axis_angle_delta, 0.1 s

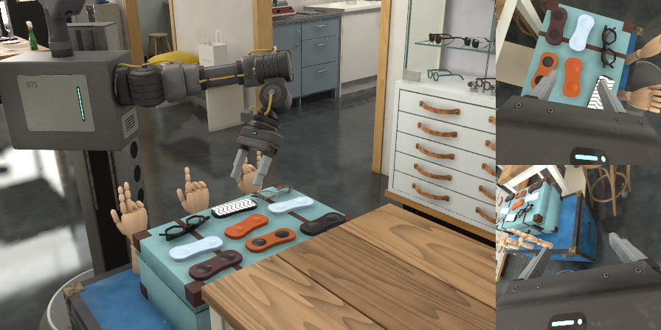R 496 -69 311, 25 74 -62, 83 -49 -25, 110. L 324 585 302, 47 -31 -83, -65 -75 -9, 76. Camera 1413 793 789, -91 -17 -38, -16 99 -5

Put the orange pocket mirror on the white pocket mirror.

right position: 0.0 0.0 0.0
left position: 1.2 0.9 -4.0; rotation: 0.03 0.81 0.58 8.6
